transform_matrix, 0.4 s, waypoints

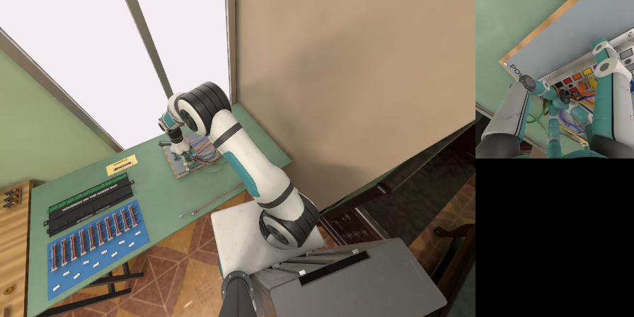R 554 294 45, -13 -4 -99, 30 -95 0, 1, tips 0 -9 133, 90 -29 145, 3 4 127, -9 9 133, -89 -29 146. Base. Camera 6 168 832, 50 -16 -85, -29 -96 0
matrix: 0.944 0.301 -0.132 0.554 0.299 -0.954 -0.038 0.294 -0.138 -0.003 -0.990 0.045; gripper: 0.001; thumb: 0.000 -0.009 0.133; index: 0.090 -0.029 0.145; middle: 0.003 0.004 0.127; ring: -0.009 0.009 0.133; little: -0.089 -0.029 0.146
base: 0.000 0.000 0.000

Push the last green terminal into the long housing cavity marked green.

matrix: 0.944 0.302 -0.134 0.553 0.299 -0.953 -0.043 0.293 -0.141 0.000 -0.990 0.039; gripper: 0.003; thumb: 0.000 0.010 0.114; middle: -0.006 -0.007 0.117; ring: 0.005 -0.007 0.116
